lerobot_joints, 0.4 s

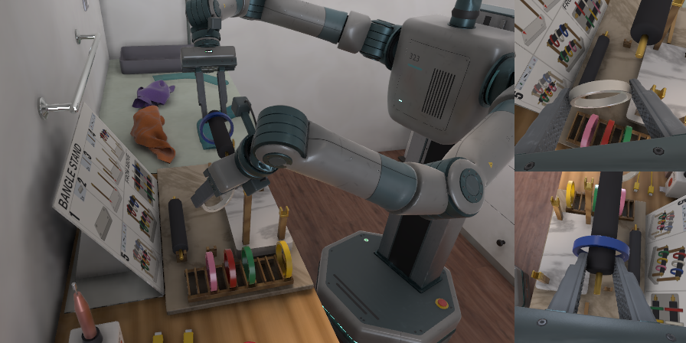R joints 107 45 -99 90 -60 60 -31, 699 -162 276, 19 57 -80, 95 -32 0, 35. L joints 77 13 -39 54 -99 94 -49, 804 52 232, 7 -64 -76, -99 -14 3, 79. Torso joints 656. Base. Camera 1072 590 682, -46 -69 -56, -85 53 4
{"right_j1.pos": 106.8, "right_j2.pos": 45.3, "right_j3.pos": -98.7, "right_j4.pos": 90.5, "right_j5.pos": -60.1, "right_j6.pos": 60.5, "right_j7.pos": -31.4, "right_grip.pos": 27, "left_j1.pos": 76.8, "left_j2.pos": 13.5, "left_j3.pos": -38.5, "left_j4.pos": 53.7, "left_j5.pos": -98.8, "left_j6.pos": 93.6, "left_j7.pos": -48.8, "left_grip.pos": 62, "t1.pos": 656.1, "forward.pos": 0.0, "left.pos": 0.0, "turn_left.pos": 0.0}

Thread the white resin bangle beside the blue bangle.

{"right_j1.pos": 106.8, "right_j2.pos": 45.5, "right_j3.pos": -98.6, "right_j4.pos": 90.5, "right_j5.pos": -60.0, "right_j6.pos": 60.4, "right_j7.pos": -31.4, "right_grip.pos": 1, "left_j1.pos": 85.0, "left_j2.pos": 8.9, "left_j3.pos": -40.3, "left_j4.pos": 38.2, "left_j5.pos": -93.7, "left_j6.pos": 104.6, "left_j7.pos": -70.6, "left_grip.pos": 54, "t1.pos": 656.2, "forward.pos": 0.0, "left.pos": 0.0, "turn_left.pos": 0.0}
